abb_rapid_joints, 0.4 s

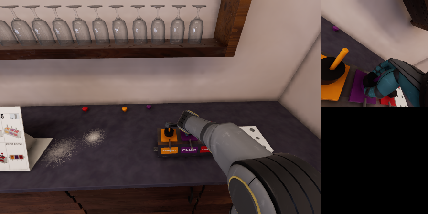R joints 131 -1 139 123 -54 28 78, 493 5 144, 12 -4 -99, 89 -44 13, 38, tips 12 15 104, 17 64 105, 4 66 105. Torso joints 578. Base. Camera 24 155 662, 78 -3 -63, -4 -100 0
MoveAbsJ [130.9,-1.1,139.3,122.9,-53.6,28.0,77.6], vmax, fine, tool0;
g_MoveTo 37.9;
Set_thumb [12.0,14.5,104.2];
Set_index [17.3,64.3,105.3];
Set_middle [3.8,65.7,104.9];
Set_torso [578.1];
Set_base [0.0,0.0,0.0];

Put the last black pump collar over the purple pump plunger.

MoveAbsJ [122.1,-33.6,126.8,93.3,-20.3,68.3,101.6], vmax, fine, tool0;
g_MoveTo 23.2;
Set_thumb [12.9,27.5,101.9];
Set_index [16.8,55.1,104.0];
Set_middle [3.3,59.3,103.9];
Set_torso [577.2];
Set_base [-0.1,-0.1,0.0];
